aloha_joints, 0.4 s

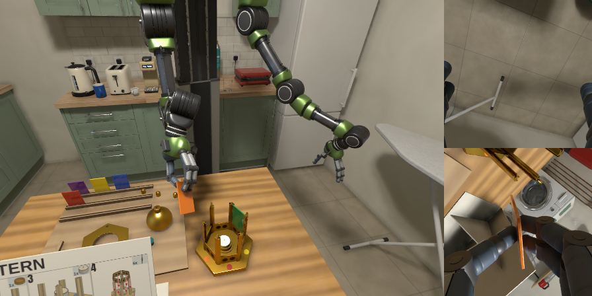R joints 6 12 114 -27 -103 -42, 636 -327 1085, 80 -9 -60, 51 64 58, 0, tips 0 -7 145, 12 7 146, -12 7 146. L joints 18 37 40 -13 -116 -19, 568 399 839, 0 0 -100, -100 0 0, 126, tips 0 75 145, 12 -74 147, -12 -74 147. Torso joints 707. Base. Camera 1056 -428 1484, -75 38 -54, 45 89 1
[0.310, 0.651, 0.706, -0.221, -2.019, -0.338, 1.00, 0.000, 0.075, 0.145, 0.012, -0.074, 0.147, -0.012, -0.074, 0.147, 0.101, 0.206, 1.995, -0.476, -1.795, -0.735, 0.00, 0.000, -0.007, 0.145, 0.012, 0.007, 0.146, -0.012, 0.007, 0.146, 0.707, 0.000, 0.000, 0.000]

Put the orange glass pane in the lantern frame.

[0.310, 0.651, 0.706, -0.221, -2.019, -0.338, 1.00, 0.000, 0.075, 0.145, 0.012, -0.074, 0.147, -0.012, -0.074, 0.147, 0.043, 0.539, 1.622, -0.649, -1.708, -1.655, 0.00, 0.000, 0.007, 0.138, 0.012, -0.003, 0.141, -0.012, -0.005, 0.140, 0.707, 0.000, 0.000, 0.000]
